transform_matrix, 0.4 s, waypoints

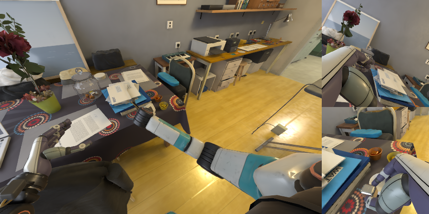R 608 -104 84, 65 33 -69, 39 -92 -7, 5, tips 15 28 122, 16 63 122, 7 33 77, -8 29 71, -16 30 61. L 418 159 253, 57 -76 -30, -82 -50 -28, 93, tips 15 10 122, 21 -103 119, 4 -105 123, -13 -106 119, -28 -102 98. Camera 121 -31 569, 67 -27 -69, -38 -93 0
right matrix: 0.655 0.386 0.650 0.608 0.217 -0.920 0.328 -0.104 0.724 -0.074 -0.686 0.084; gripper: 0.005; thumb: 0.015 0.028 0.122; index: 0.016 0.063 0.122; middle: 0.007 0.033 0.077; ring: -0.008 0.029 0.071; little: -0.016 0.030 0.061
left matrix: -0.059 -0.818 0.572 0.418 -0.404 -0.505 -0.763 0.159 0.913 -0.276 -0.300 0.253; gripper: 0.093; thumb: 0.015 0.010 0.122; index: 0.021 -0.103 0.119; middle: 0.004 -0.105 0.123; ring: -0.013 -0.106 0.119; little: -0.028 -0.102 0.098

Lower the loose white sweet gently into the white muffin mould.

right matrix: 0.676 0.535 0.507 0.617 0.316 -0.832 0.456 -0.156 0.666 -0.148 -0.731 0.087; gripper: 0.000; thumb: 0.016 0.036 0.120; index: 0.017 0.055 0.120; middle: 0.007 0.033 0.074; ring: -0.008 0.028 0.067; little: -0.016 0.031 0.059
left matrix: -0.059 -0.818 0.572 0.418 -0.404 -0.505 -0.763 0.159 0.913 -0.276 -0.301 0.253
